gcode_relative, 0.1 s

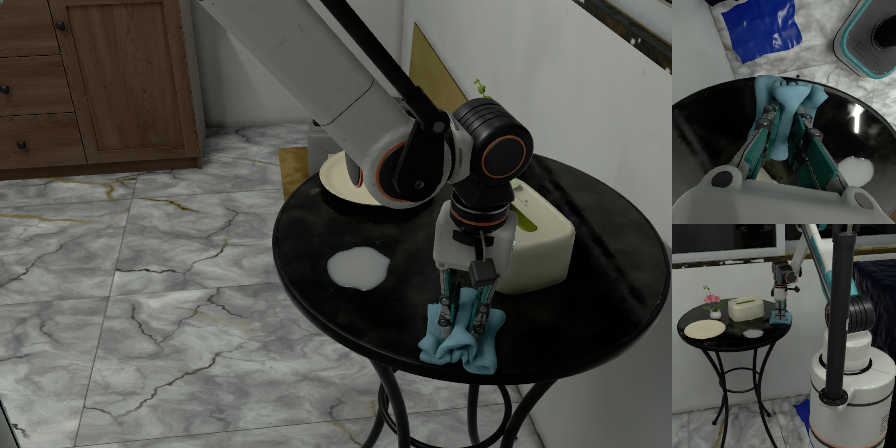R 562 -398 891, 0 0 -100, -34 94 1, 18. Camera -35 -673 1481, 64 51 -57, 62 -78 -1

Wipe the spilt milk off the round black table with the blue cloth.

G91 G1 X0.9 Y1.2 Z11.0 A0.0 B0.0 C0.0 S9.5
